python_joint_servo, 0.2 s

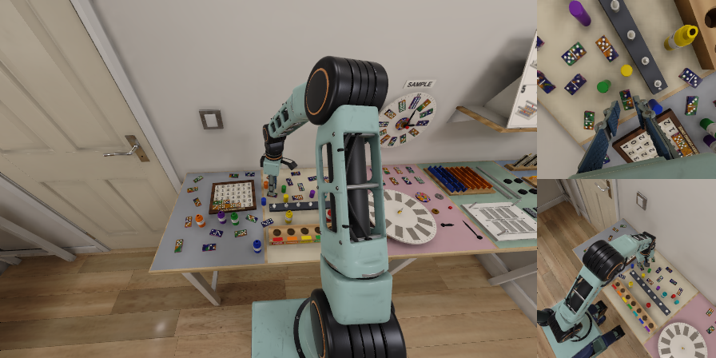R joints 1 38 13 97 -11 46 -56, 542 83 899, -1 0 -100, -96 28 1, 32. Torso joints 361. Base. Head -3 45. Camera 1 131 1500, 71 -4 -71, -5 -100 0
arm.servo_j([0.014, 0.667, 0.233, 1.693, -0.192, 0.810, -0.984])
arm.gripper.move(0.032)
torso.move(0.361)
base.move(0.000, 0.000, 0.000)
head.move(-0.053, 0.785)

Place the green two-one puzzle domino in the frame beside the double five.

arm.servo_j([0.010, 0.682, 0.229, 1.696, -0.196, 0.792, -0.980])
